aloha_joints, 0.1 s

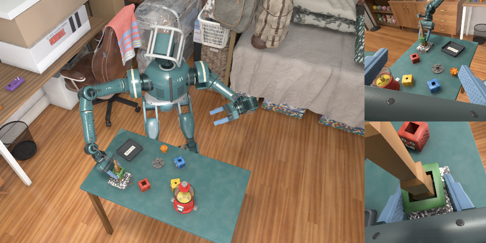R joints -51 127 11 82 3 43 -97, 534 -371 89, 36 57 -74, 84 -54 0, 56. L joints 68 41 -21 85 122 -90 119, 486 174 387, 2 -96 -29, -93 9 -36, 110. Torso joints 281. Base. Camera 1472 -193 1553, -64 13 -76, 19 98 0
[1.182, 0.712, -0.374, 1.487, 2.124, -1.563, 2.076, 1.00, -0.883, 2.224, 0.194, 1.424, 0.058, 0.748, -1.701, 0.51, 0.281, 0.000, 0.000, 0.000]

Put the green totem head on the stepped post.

[1.179, 0.712, -0.373, 1.489, 2.124, -1.562, 2.075, 1.00, -0.945, 2.232, 0.201, 1.412, 0.114, 0.724, -1.767, 0.41, 0.282, 0.000, 0.000, 0.000]
